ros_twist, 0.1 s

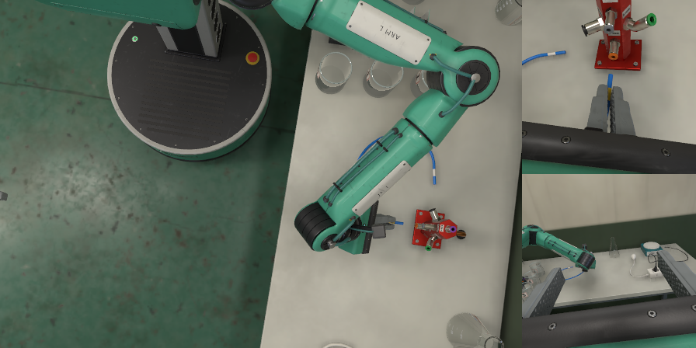R 566 -44 455, 8 99 -7, 99 -7 9, 110. L 434 598 67, -17 77 -62, 97 1 -26, 5. Camera 490 330 1169, -10 -1 -99, -17 99 0

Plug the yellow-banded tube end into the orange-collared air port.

right_twist: {linear: {x: 0.000, y: 0.000, z: 0.000}, angular: {x: 0.00, y: 0.00, z: 0.00}}
right_gripper: {position: 0.110}
left_twist: {linear: {x: 0.000, y: 0.000, z: 0.000}, angular: {x: 0.00, y: 0.00, z: 0.00}}
left_gripper: {position: 0.000}
